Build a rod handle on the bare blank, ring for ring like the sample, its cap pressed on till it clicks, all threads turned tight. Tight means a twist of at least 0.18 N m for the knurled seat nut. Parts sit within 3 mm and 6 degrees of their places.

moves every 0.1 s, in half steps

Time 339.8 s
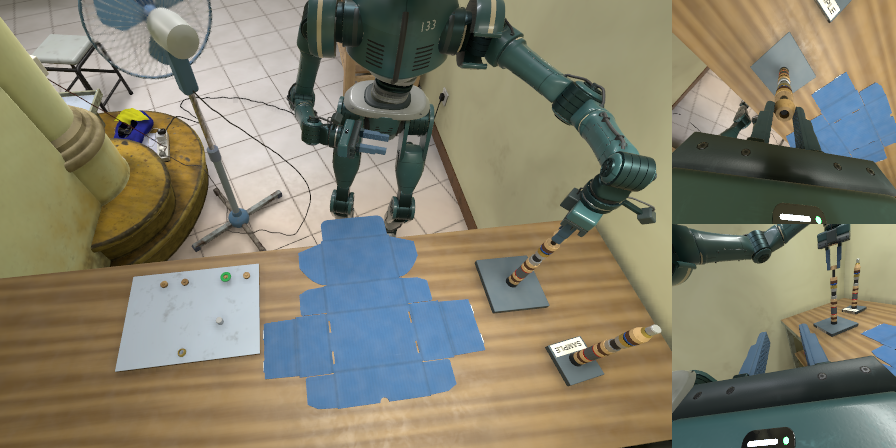C557 R540682434597501477477500403042e474706516 L631672354500600500431500428027e647637425

L500532500
L500534500
L500528500
L501516498
L500508500
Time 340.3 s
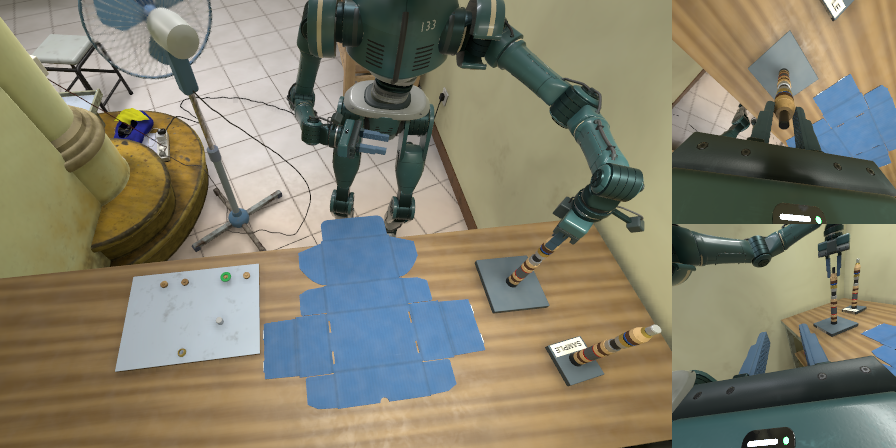C557 R540682434597501477477500403042e474706516 L631679354500600500431500428027e648640426

hold
hold
L498502499500500500512
hold
hold
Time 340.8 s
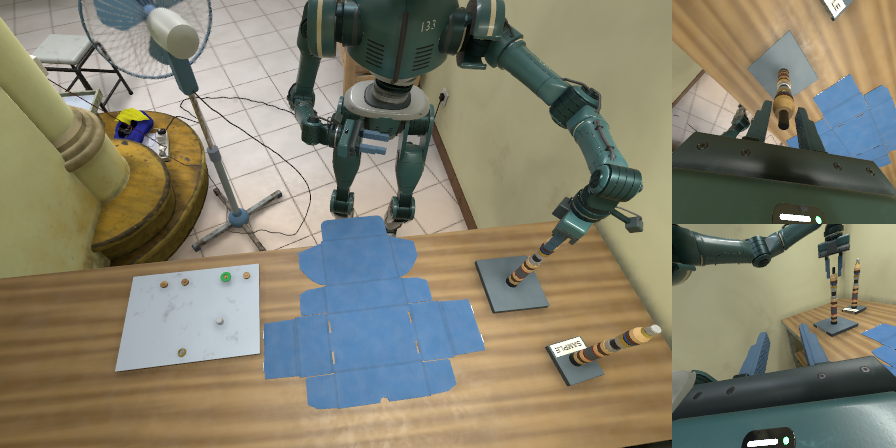C557 R540682434597501477477500403042e474706516 L631680354500600500431500428039e648641426

hold
L499498502
L491492510
L480488519500498500497
L462492533499492498500
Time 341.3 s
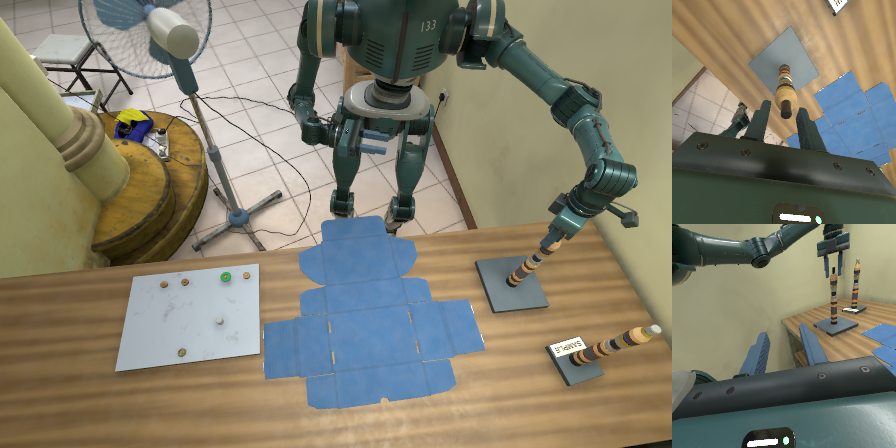C557 R540682434597501477477500403042e474706516 L628678357500600499432500427036e649641427

L449504542497488497496
L443528540500484500500e515516514
L448546531501482502500e504522507
L461546522503486503500
L474532513
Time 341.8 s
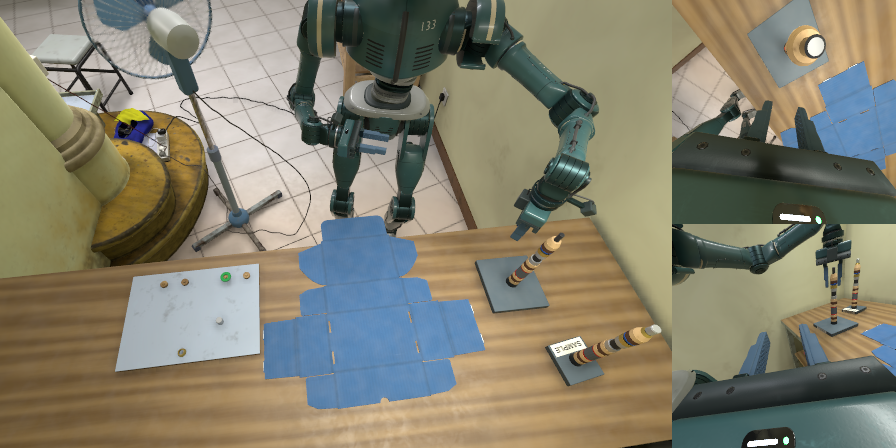C557 R540682434597501477477500403042e474706516 L616686365501600500442500419033e652646430

L488516507501498502500
hold
L500500500
hold
B501500499
B505498493
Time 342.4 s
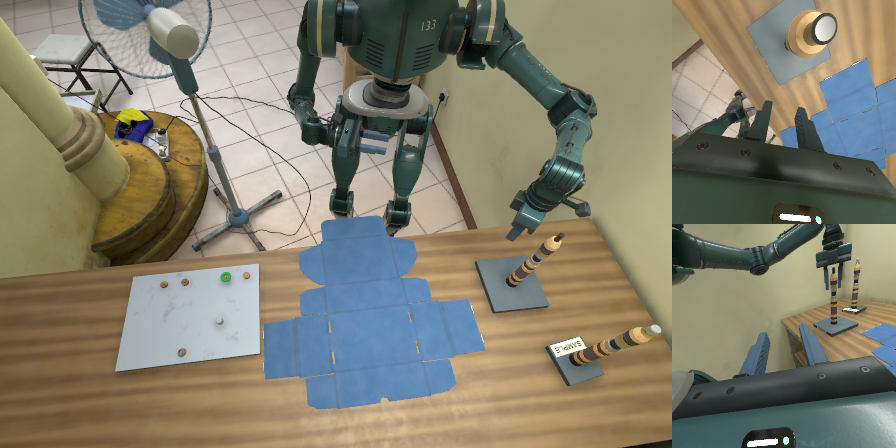C557 R540682434597501477477500403042e474706516 L614688366500600500442500419033e651647429

B513495481
B522490467
L497502497500500498500 B531486453
B538483442
B544481434
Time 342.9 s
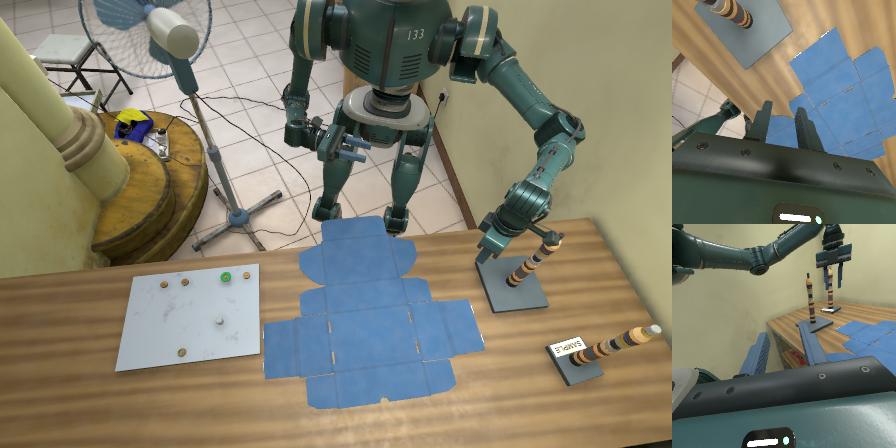C557 R523681424593501465465500407042e468706514 L588688347500600500432500427033e633647405

B547479428
B549477424
B550476422
B549477424
B546479430
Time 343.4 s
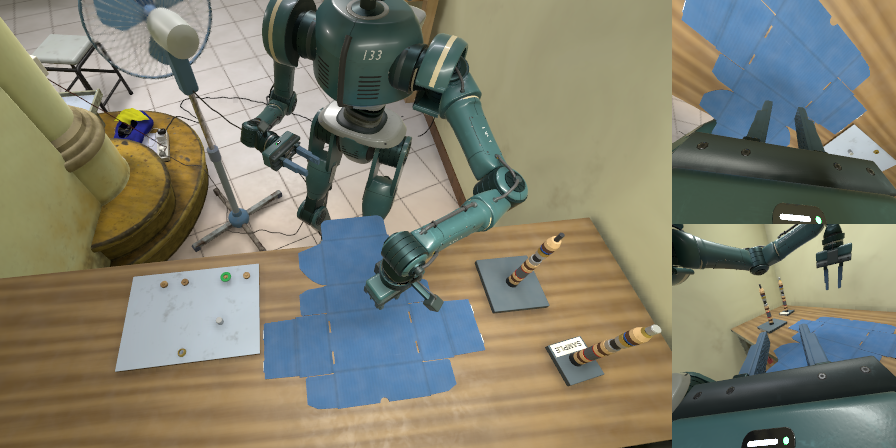C557 R485682411580501440440500420042e456706513 L525688319500600500414500449033e585647363

B541481437
B535484446
B527488457
B519492471
B510496485
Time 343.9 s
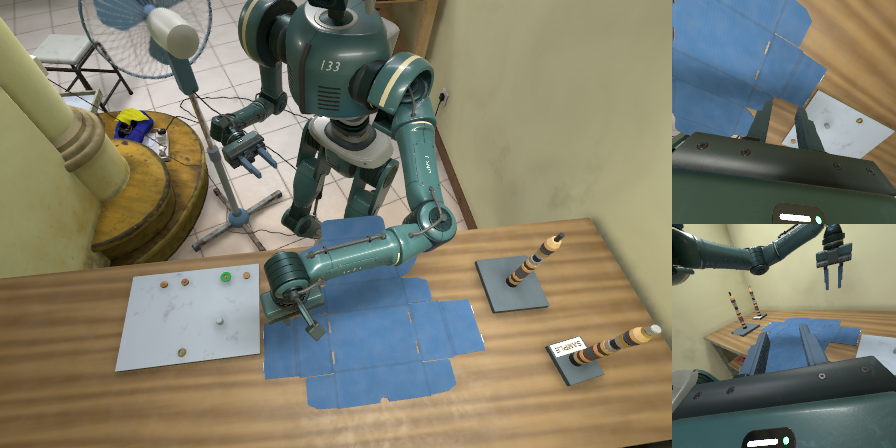C557 R458682409568500427427500432042e449706514 L481688311501600500406501465033e547647343

hold
B500500499
B501500498
B503499496
B504499494
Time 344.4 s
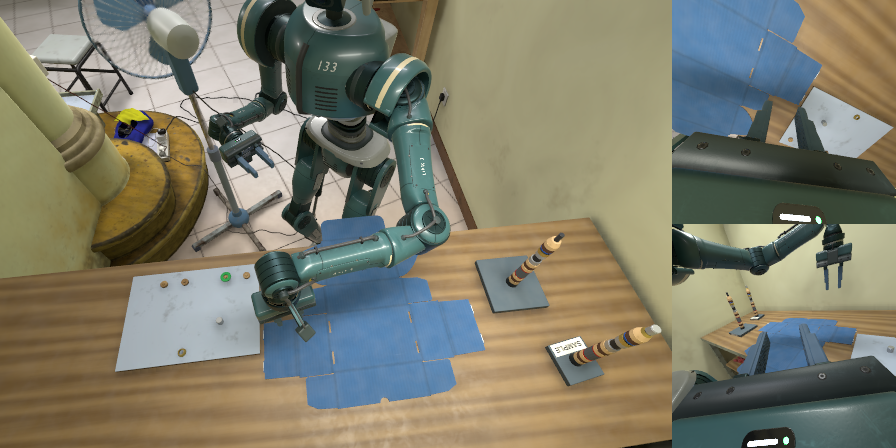C557 R456682409567501426426500433042e448706514 L478688311500600500406500466033e545647342

B505498493
B506498492
B506497491
B507497490
B507497489
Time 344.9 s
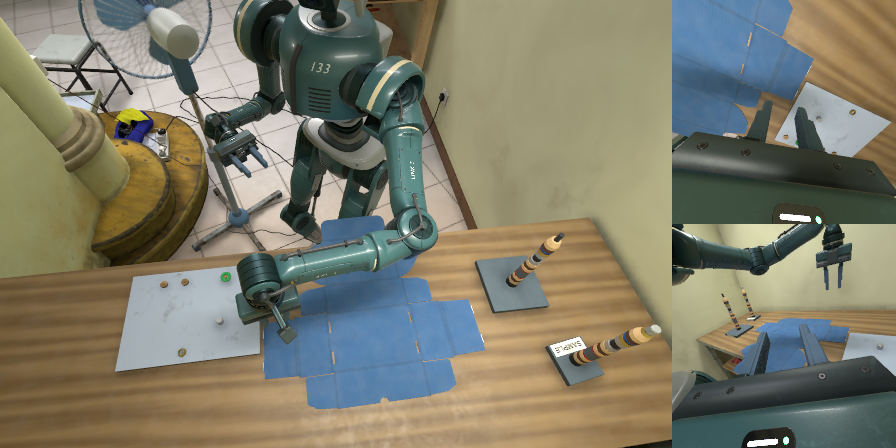C557 R452682409565501424424500435042e447706514 L471688310500600500405500469033e538647340

B508497488
B509497487
B509497487
B509496486
B510496485
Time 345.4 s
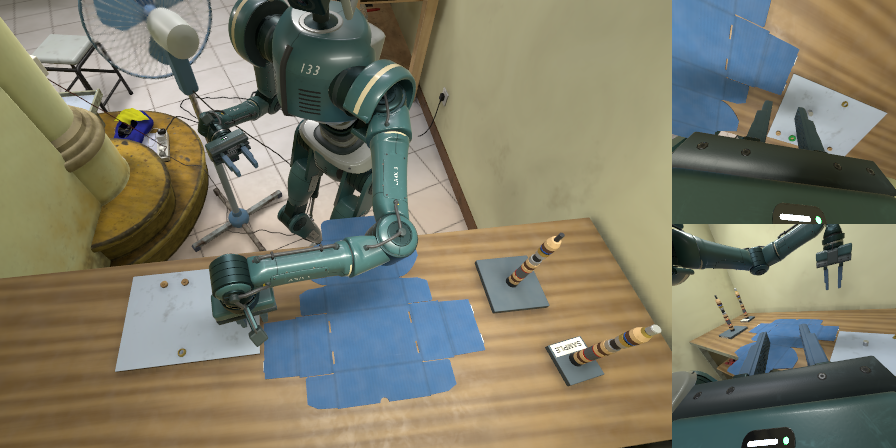C557 R445682409561501421421500439042e445706515 L459688310500600500404500474033e528647336

B510496485
B510496485
B510496485
B510496484
B510496484
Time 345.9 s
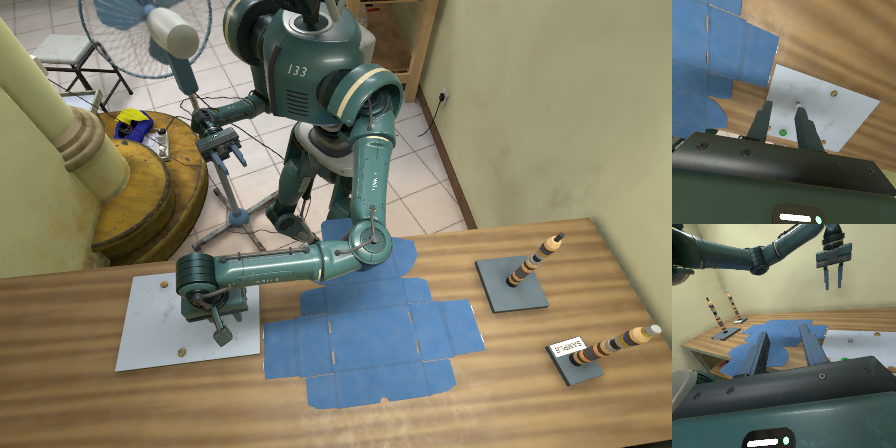C557 R437682410557501418418500443042e443706516 L447688310500600500402500478033e515647333

B510496485
B510496485
B510496485
B510496486
B509496487
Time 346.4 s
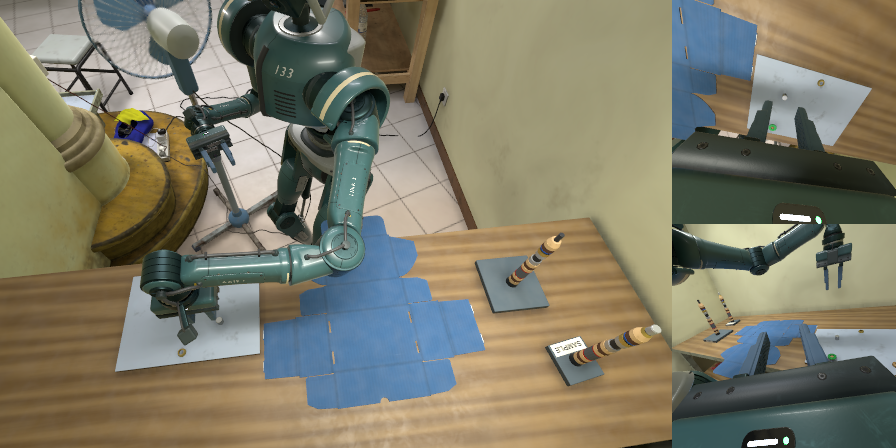C557 R428682412552501415415500448042e440706517 L432688311500600500401500485033e503647330

B508497488
B508497488
B507497489
B506497490
B506498492
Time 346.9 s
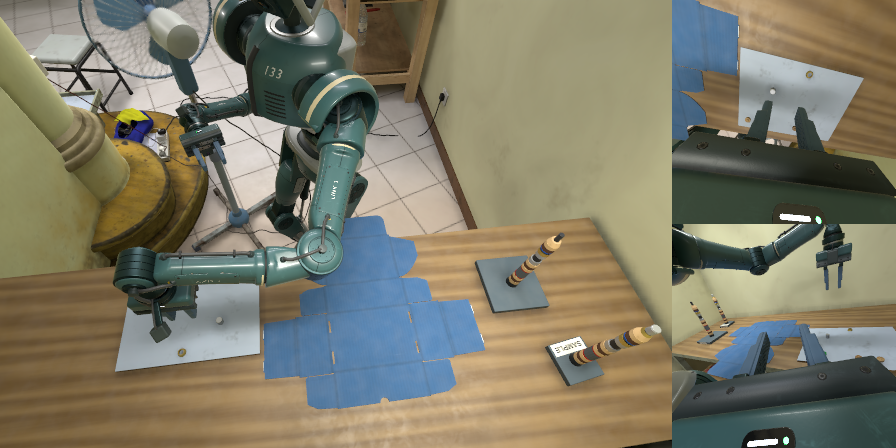C557 R422682413548501412412500452042e439706518 L421688313500600500401500489033e493647328

B505498493
B504499494
B503499495
B503499496
hold
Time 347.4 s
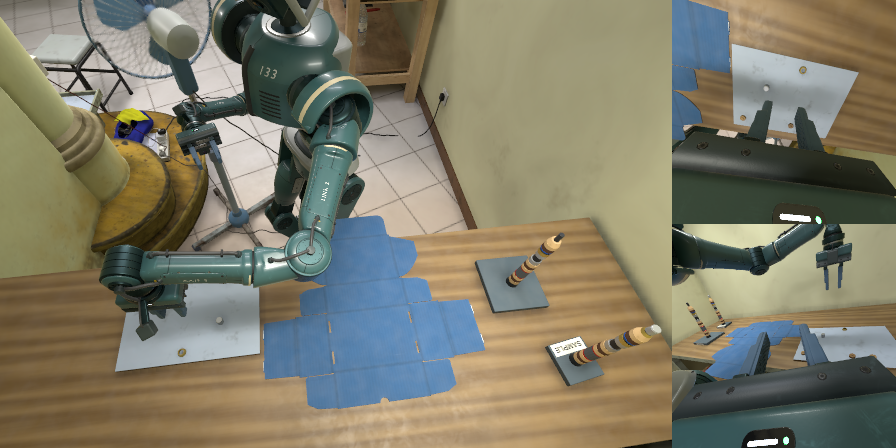C557 R419682414547501411411500453042e438706518 L416688314500600500400500491033e489647327

hold
hold
hold
hold
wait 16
L496514498
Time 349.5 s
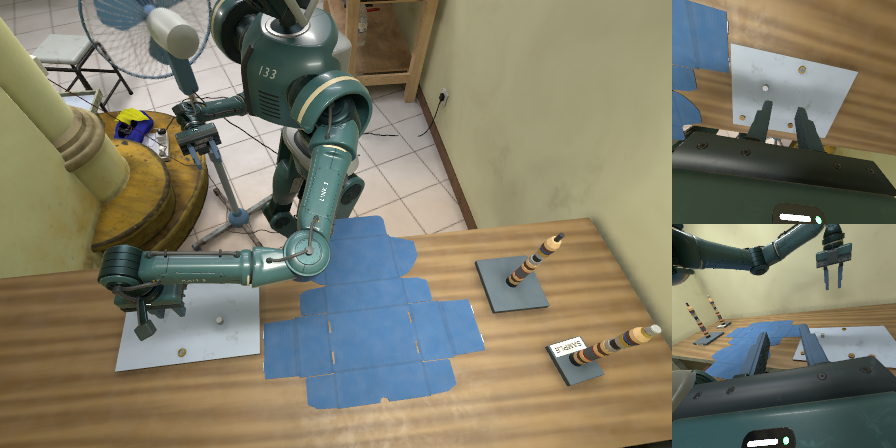C557 R419682414546501411411500454042e438706518 L416688314500600500400500491033e488647327

L493532493500502500500
L487556487500506500500
L479572483500510500500
L475588481500516500500
L474596479500518500500
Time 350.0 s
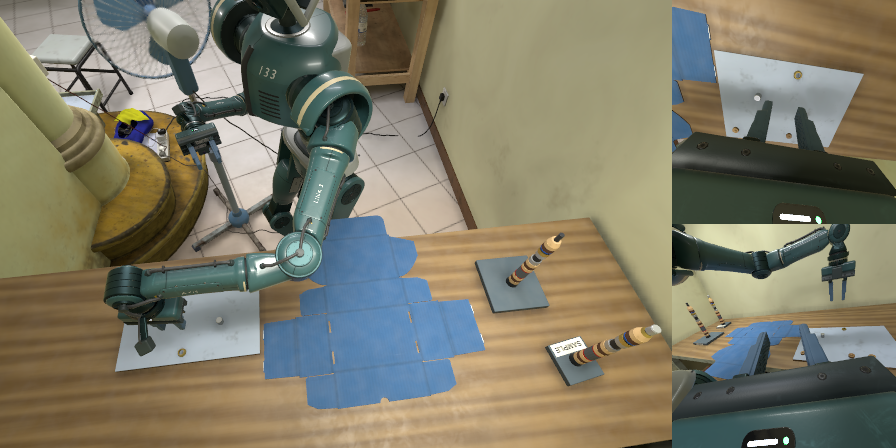C557 R419682414546501411411500454042e438706518 L412703310500600500400500498033e484653330

L477600480500522500500
L478600481498524501500
L479594483499522503500
L484584487498518501500
L490562492498512501500
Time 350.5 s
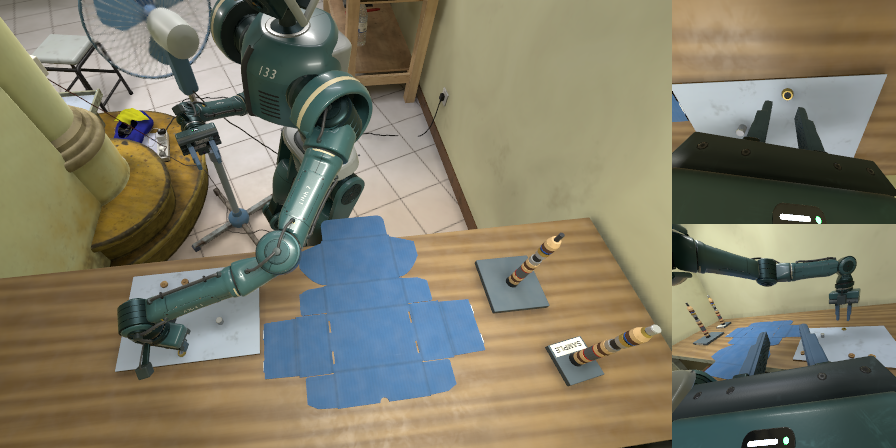C557 R419682414546501411411500454042e438706518 L406728305500600500401500517033e474660336

L495542496500508500500
L498520497
hold
hold
hold
hold
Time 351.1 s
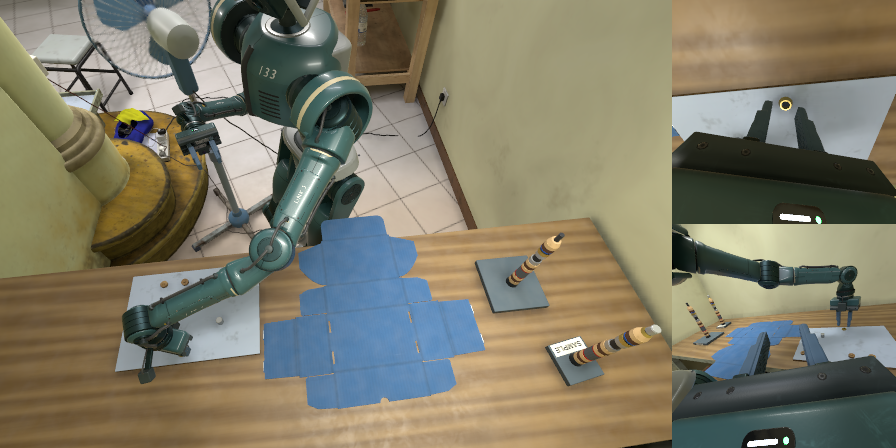C557 R419682414546501411411500454042e438706518 L406733305500600500402500520033e471662339

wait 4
L500502500
L500506500
L498510501
L498512501
L498512501
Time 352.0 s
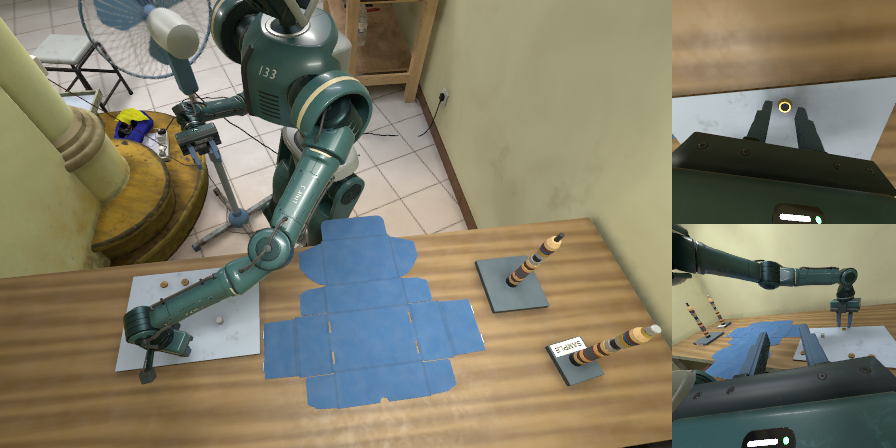C557 R419682414546501411411500454042e438706518 L406735305500600500402500520033e470663339

L500512500
L500512500
L498512501
L498512501
L500512500
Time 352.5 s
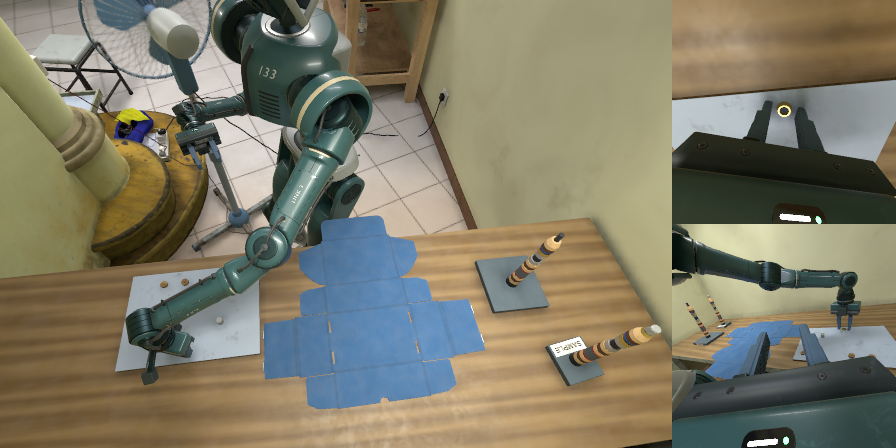C557 R419682414546501411411500454042e438706518 L405738305500600500402500520033e468664341

L502510499
hold
L500500500
hold
hold
hold
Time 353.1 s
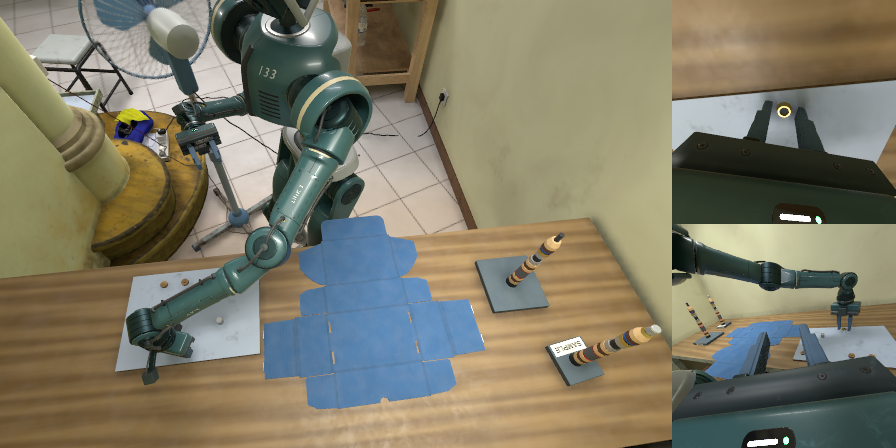C557 R419682414546501411411500454042e438706518 L405739305500600500402500520033e468664341

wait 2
L502500499500500500497
hold
L500500500500500500497
hold
L500500500500500500497
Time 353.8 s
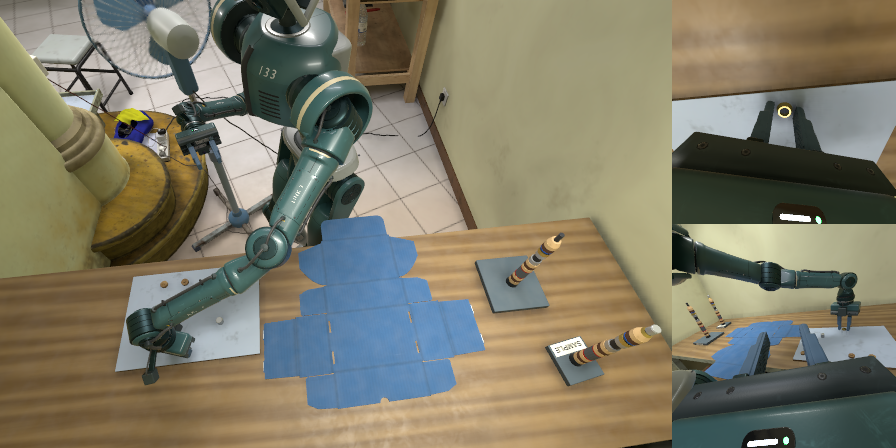C557 R419682414546501411411500454042e438706518 L405739305500600500402500520028e468664341

hold
L500500500500500500497
L500500500
L500500500500500500497
hold
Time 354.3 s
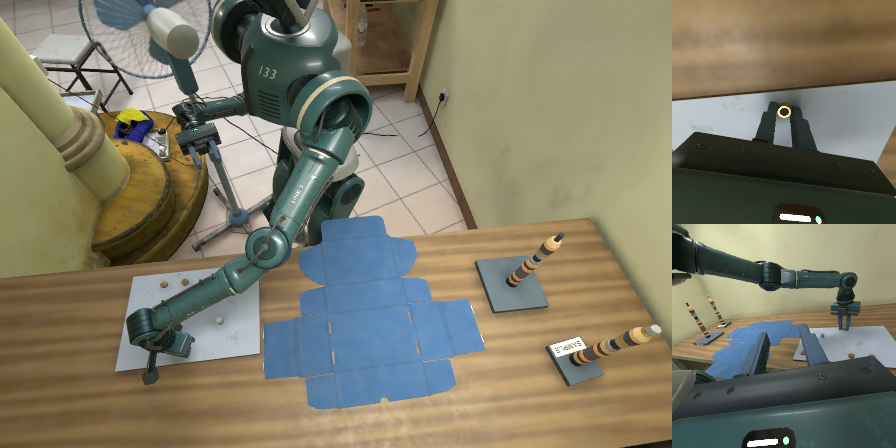C557 R419682414546501411411500454042e438706518 L405739305500600500402500520020e468664341

hold
hold
L500500500500492500500
L500500500500478500500
L500500500500482500500
L500500500500506500500
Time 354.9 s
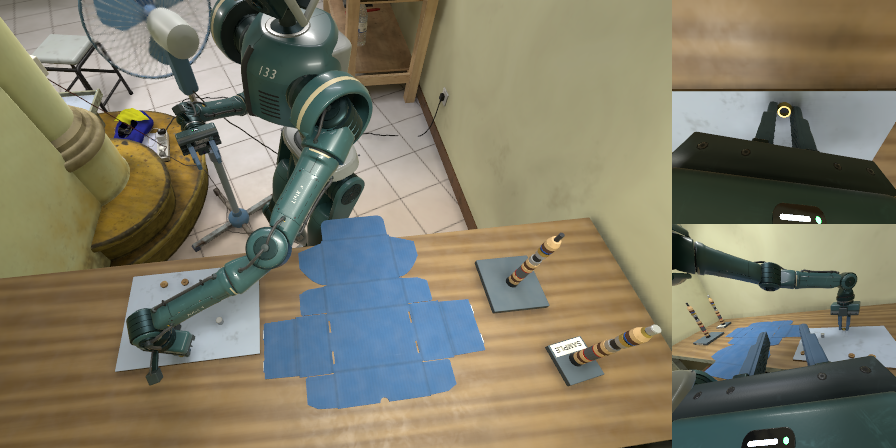C557 R419682414546501411411500454042e438706518 L405739305500600500401500510020e468664341

L500500500500528500500
L500500500500536500500
L500500500500524500500
L500500500500496500500
L500500500500480500500
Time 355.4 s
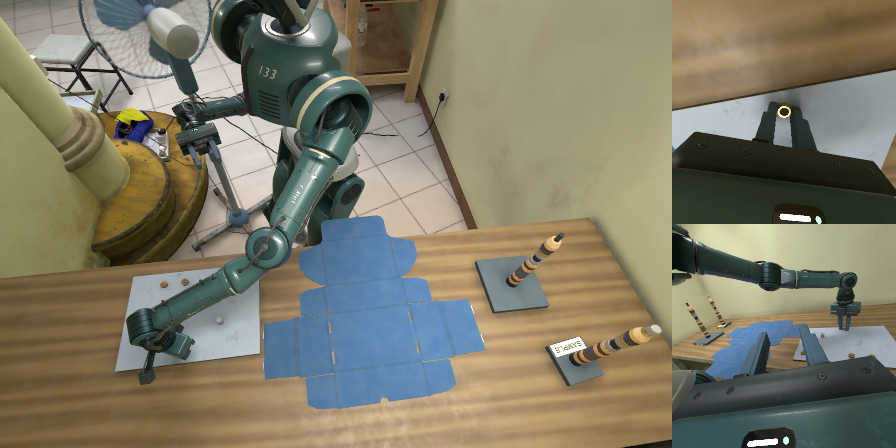C557 R419682414546501411411500454042e438706518 L405739305500600500404500529020e468664341

L500500500500484500500
hold
hold
L500484500
L500464500
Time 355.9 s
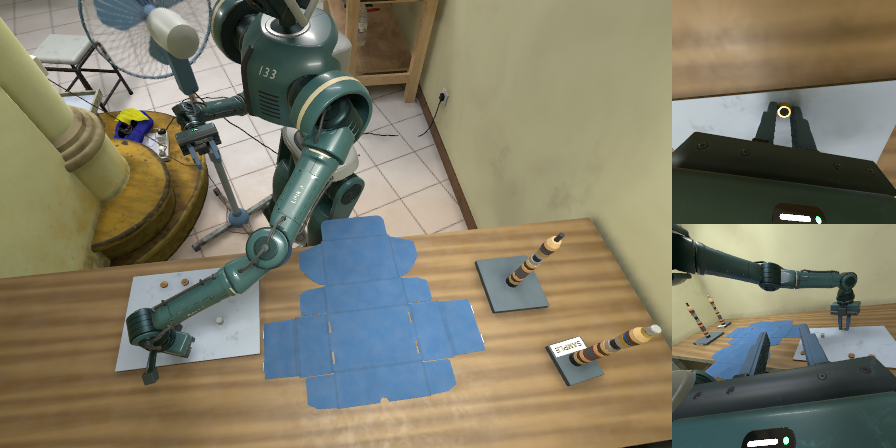C557 R419682414546501411411500454042e438706518 L406738305500600500402500520020e469664340

L497434499
L498414501503500501500
L494398502506498498500
L491392501509498496500
L485388503511500498500
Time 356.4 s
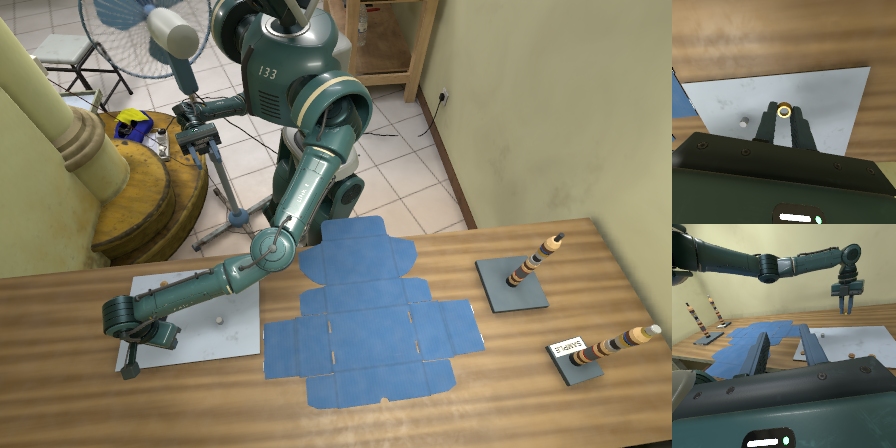C557 R419682414546501411411500454042e438706518 L404715305501600504402500519020e471656335

L483390504507500500500
L479390502500498500500e479444495
L476390500496498501500e474440498
L472398497493498500500
L473410499491500501500
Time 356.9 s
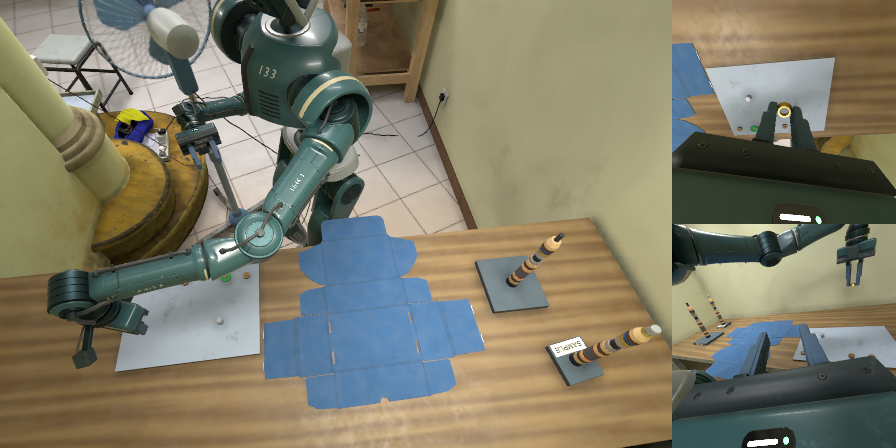C557 R419682414546500411411500454042e438706518 L399686305500600504402500518020e466642335

L478432500493500500500
L486456500496500501500
L492480498
hold
hold
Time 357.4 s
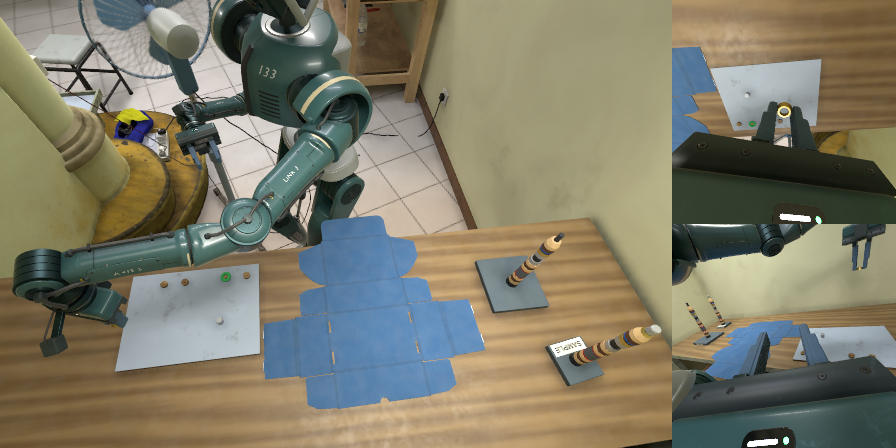C557 R419682414546501411411500454042e438706518 L395676305500600500402500518020e461636337

hold
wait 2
B496501506
B489504515
B481507527
B473510538
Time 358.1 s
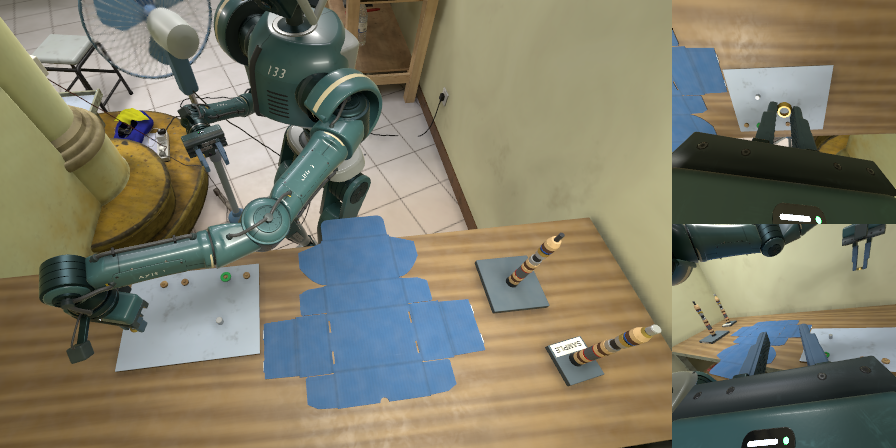C557 R427682412551500414414500449042e439706517 L409676302500600500401500513020e470636337

B465511548
L503498501 B459513557
B454515565
B449516571
B445516576
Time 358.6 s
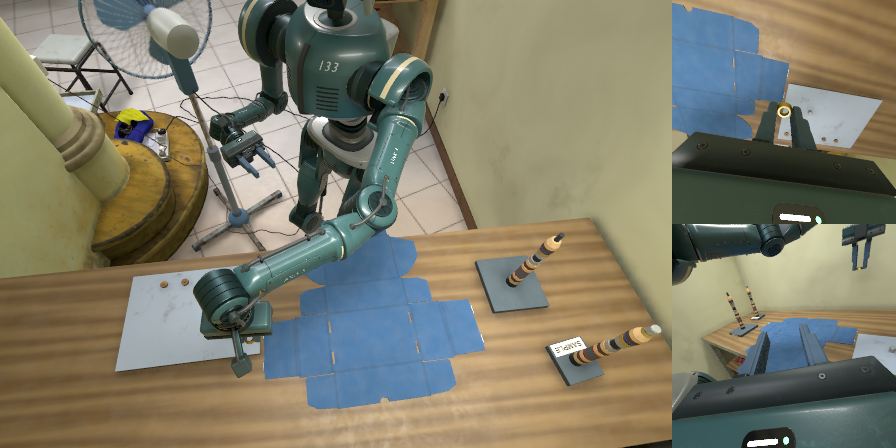C557 R462682409570501428428500430042e449706514 L469676298500600500401500490020e518636345

B443517579
B442517581
B442517581
B443517580
B446516576
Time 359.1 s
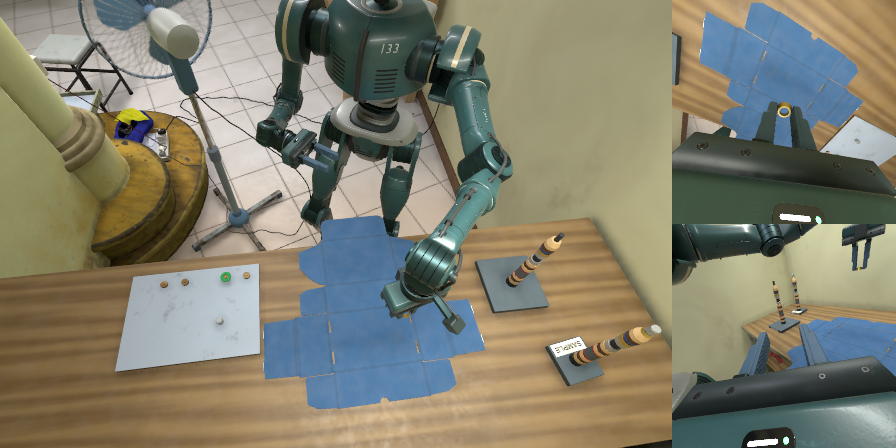C557 R506681417587501451451500413042e463706514 L546676313500600500408500461020e579636372

B449515571
B454514565
B459513557
B466511548
B473510539
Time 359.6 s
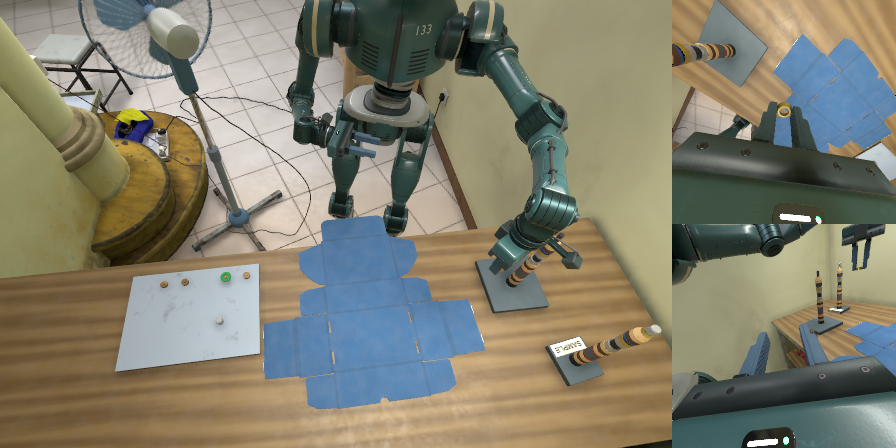C557 R533681430595501470470500405042e473706517 L593676336500600500417500444020e618636405

B480507528
B488504517
hold
hold
hold
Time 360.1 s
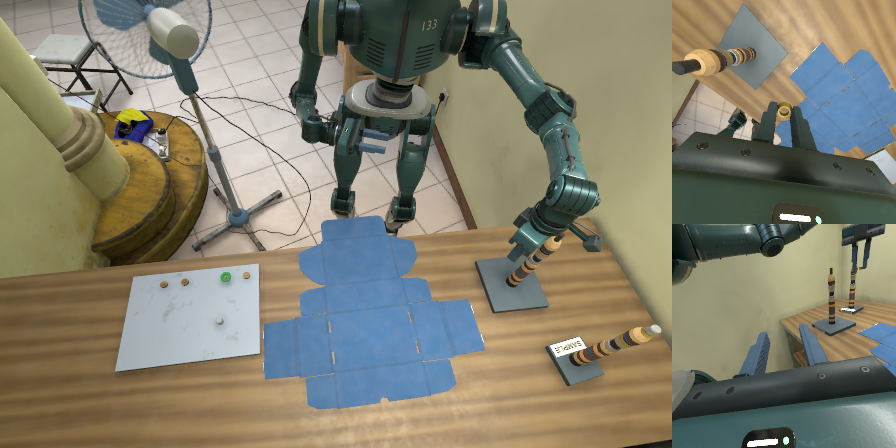C557 R540682434597500475475500403042e476706518 L605676343500600500420500439020e626636414

hold
hold
hold
hold
L510492502
L523480508
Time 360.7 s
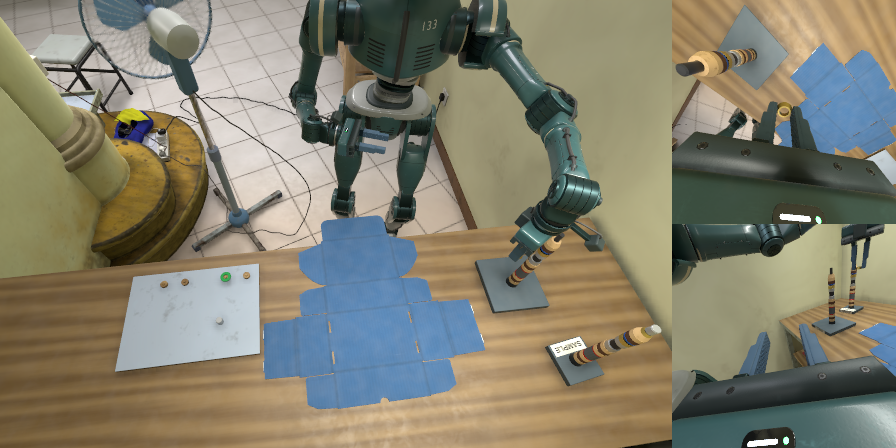C557 R540682434597501475475500403042e476706518 L606675344500600500421500439020e627636414

L539468516500496500500
L554464524500494500500
L571464530500490500500
L580468534500486500500
L579482532502486500500
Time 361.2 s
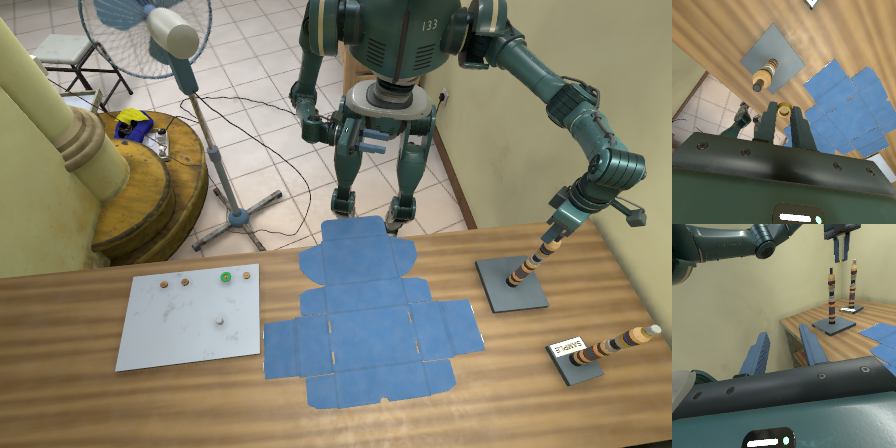C557 R540682435597501475475500403042e476706518 L623666351500600499426500433020e640635419

L570498526502486500500
L550512514500490500500
L530516503500494500500
L513512499
hold
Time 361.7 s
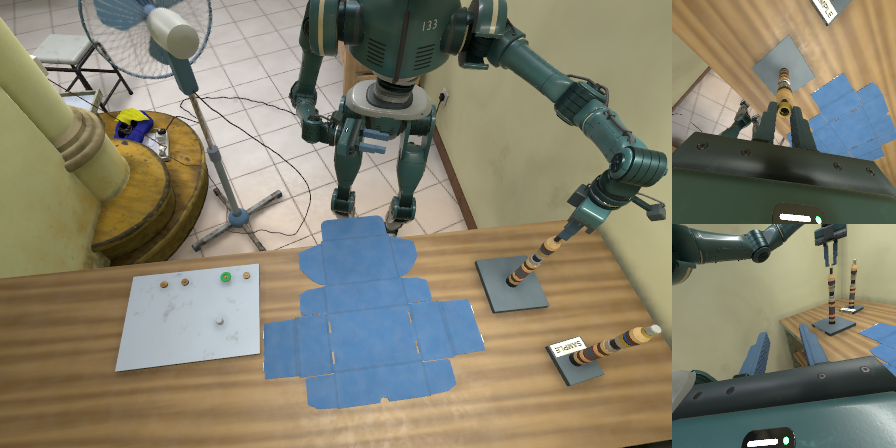C557 R540682435597501475475500403042e476706518 L632668354500600500430500428020e648636424

hold
hold
L498500501
L493500502
L493502502
L495502503
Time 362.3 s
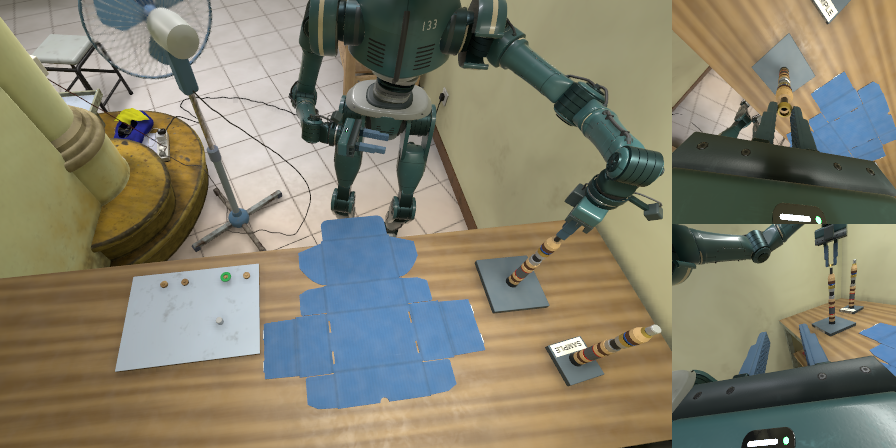C557 R540682435597501475475500403042e476706518 L631668354500600500430500428020e648637424

L498504501
L498508500
L500512500
L500512500
L500512500
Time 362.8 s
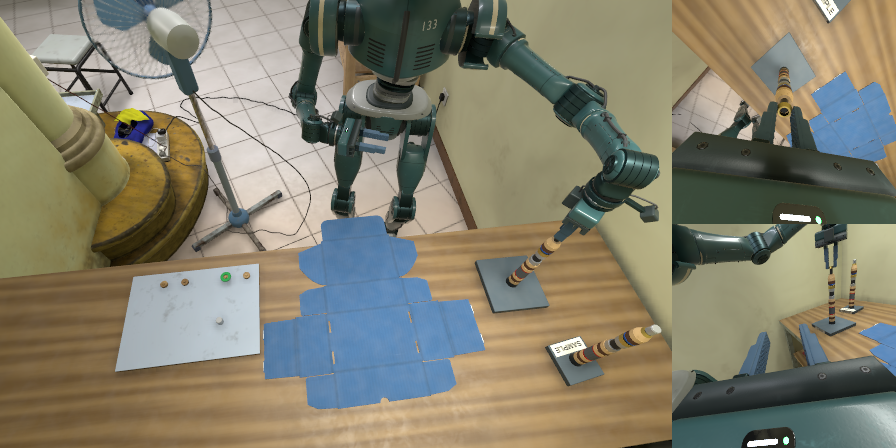C557 R540682435597501475475500403042e476706518 L631670354500600500430500428020e648638424

L500514500
L500512500
L500512502
L500512502
L500512500
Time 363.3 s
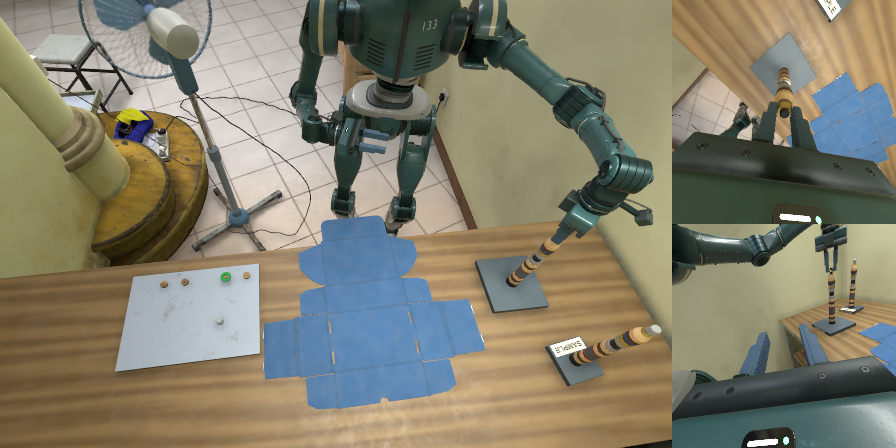C557 R540682435597501475475500403042e476706518 L631674354500600500430500428020e648639424

L500512500
L500512500
L500510500
L500506500
hold
hold
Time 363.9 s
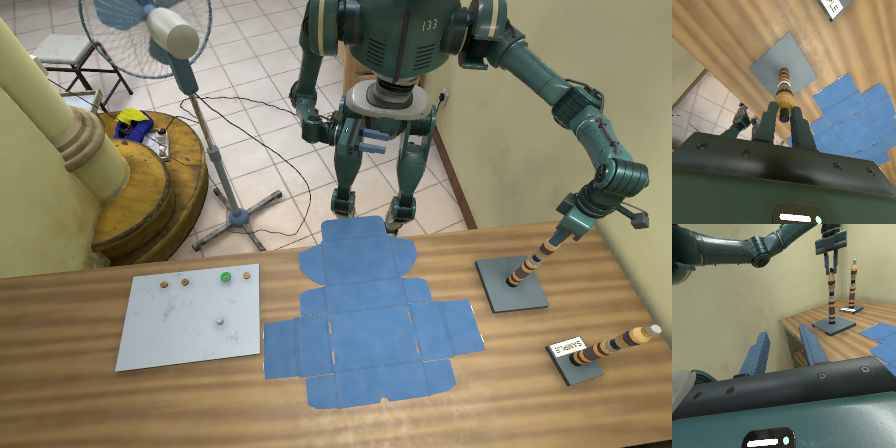C557 R540682435597501475475500403042e476706518 L631676354500600500430500428020e649640425

L500502500500500500519
hold
L500500500
hold
L497498503
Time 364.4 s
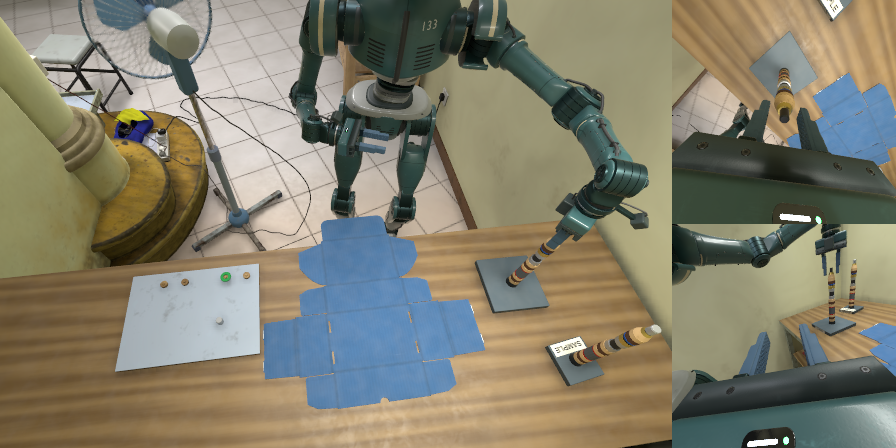C557 R540682435597501475475500403042e476706518 L631676354500600500430500428039e649641425

L489492512
L479486519499502498500
L468482523495506495500
L462484521490510491500e516500512
L462490511483516487500e516500512
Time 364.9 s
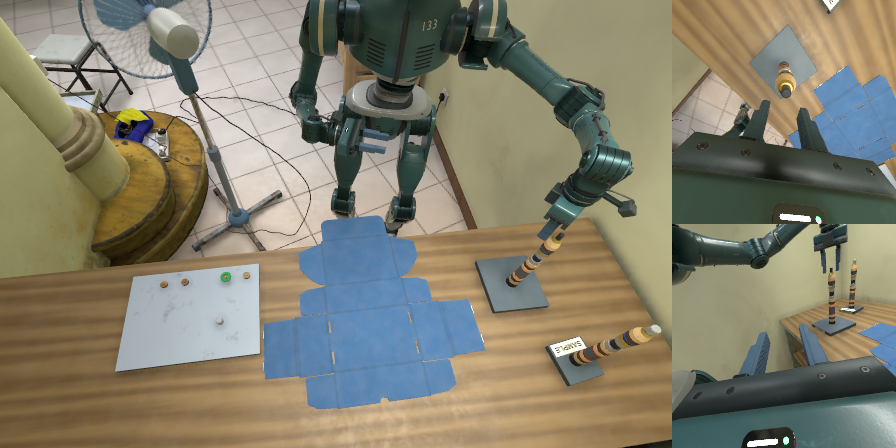C557 R540682435597501475475500403042e476706518 L625673359504600496427500431039e651641427

L465496502479520486489
L463500493477522486500
L460502488477524484500
L454504486479526485500
L447506483481526487500
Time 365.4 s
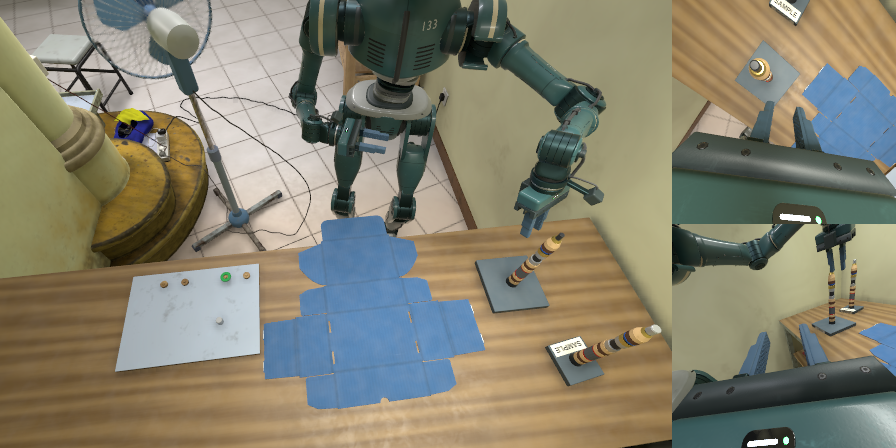C557 R540682435597501475475500403042e476706518 L614673357514595474415498448028e652642427

L441510479484526490500
L439512479488522491500
L450510484493514494500
L467506490497506497500
L485502494
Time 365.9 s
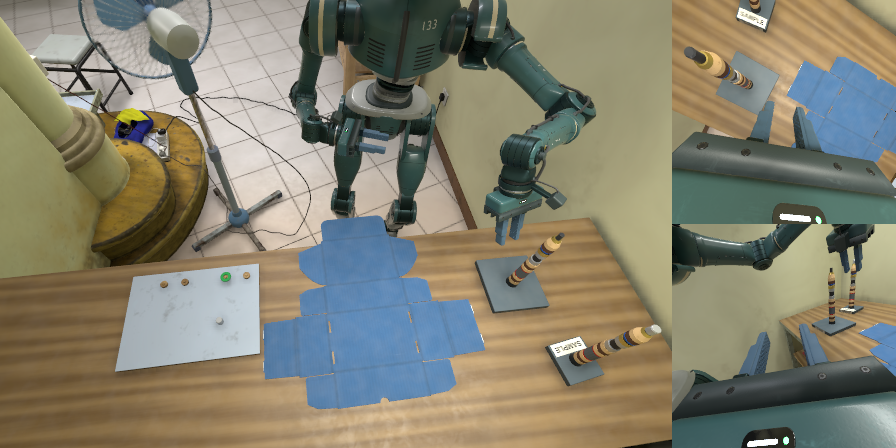C557 R540682435597501475475500403042e476706518 L601675353516591463407501462028e645644423

hold
hold
hold
B503499495
B509495485
B517491471
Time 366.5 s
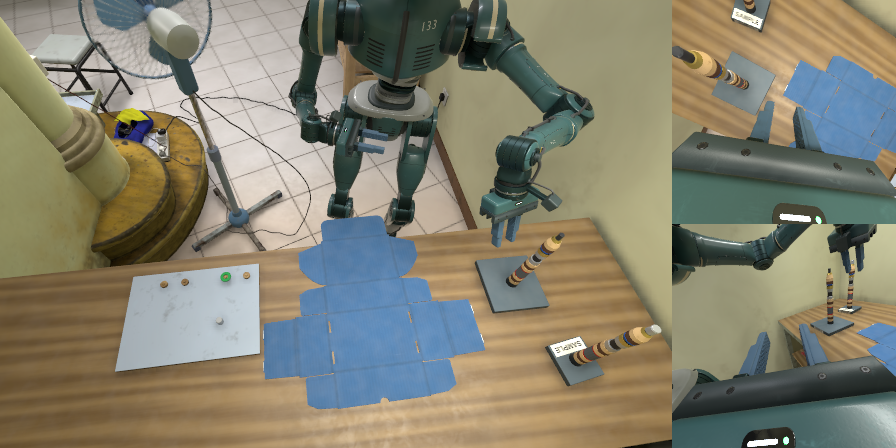C557 R538681434596501473473500404042e475706518 L598675351515591462407500464028e643644420

B524486457
B531483445
B536479436
B540477429
B542475424
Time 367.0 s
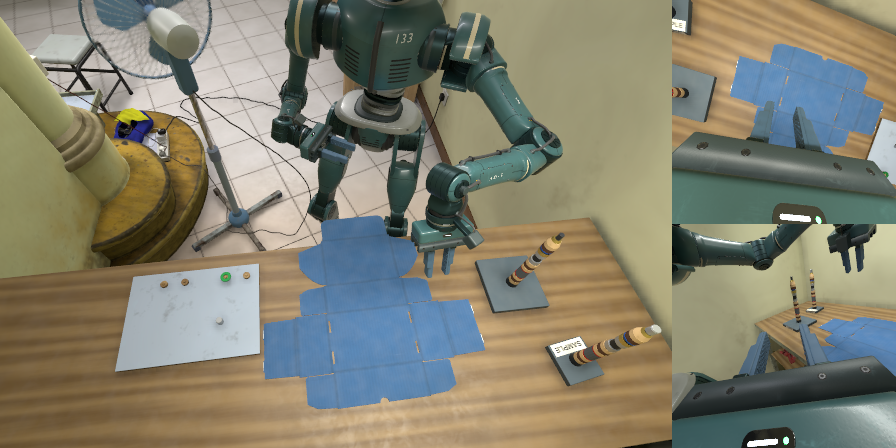C557 R511681423589501454454500411042e466706519 L552675330507591460401500484028e610644389

B542475423
B541476425
B539477428
B535479436
B530482445
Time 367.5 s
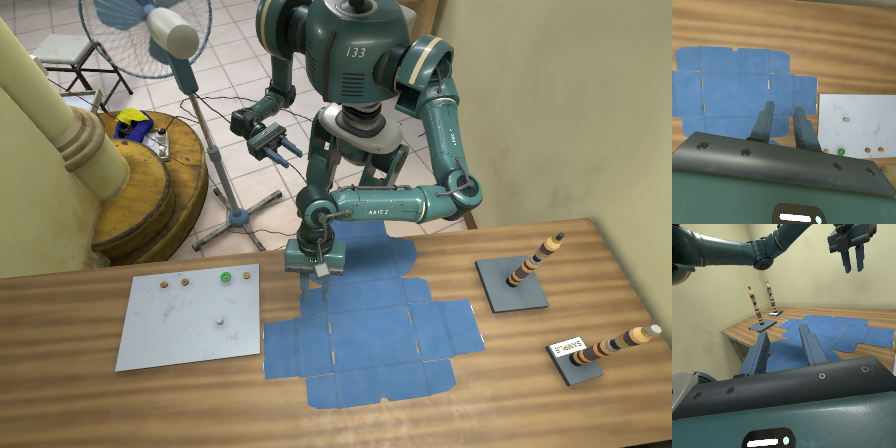C557 R476682419575501434434500425042e455706523 L493675318497592460400501508028e559644359

B524486456
B517491469
B510496483
hold
hold
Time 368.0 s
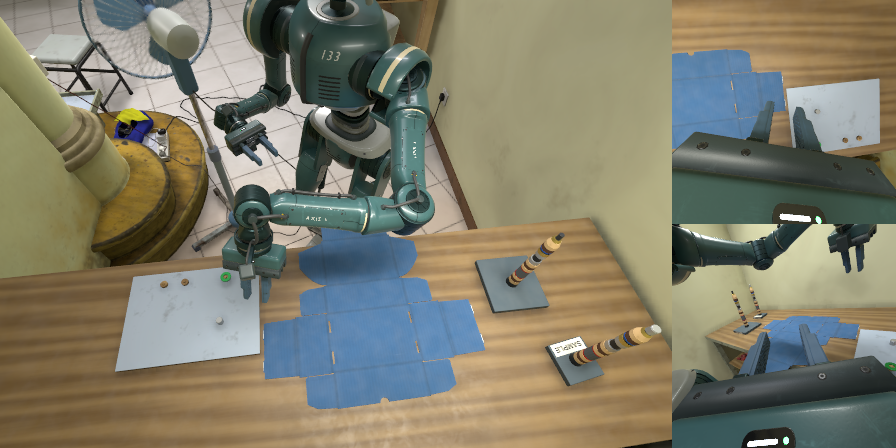C557 R458682420567500425425500433042e451706525 L463675318493591460402501520028e539644352

hold
hold
hold
hold
hold
L491512503
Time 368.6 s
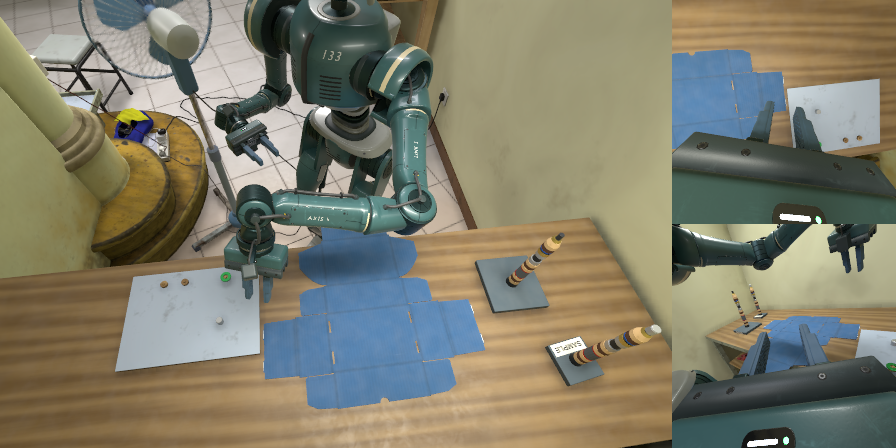C557 R459682420567501425425500433042e452706525 L464675318492591460402500520028e539644352

L479526507498502501500
L464546511494508502500
L450560514489514506500
L440572515486520509500
L436578517483524511500
